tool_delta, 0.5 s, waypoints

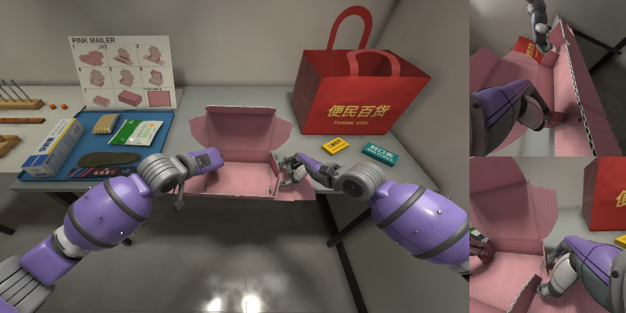R 144 472 337, -66 75 4, 6 0 100, 30, tips 15 16 125, 15 78 125, 6 44 74, -10 40 66. L -76 464 374, -9 79 60, -92 16 -35, 0, tips 10 -41 123, 17 -51 126, 7 -45 62, -11 -43 56. Base. Head 0 49. Camera 1265, 0 75 66, 100 0 0

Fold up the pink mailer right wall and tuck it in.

R500495491500501499499t500500499i500498500m500500500r500500500 L506504510498502501500t510467483i508535479m500500500r500500500
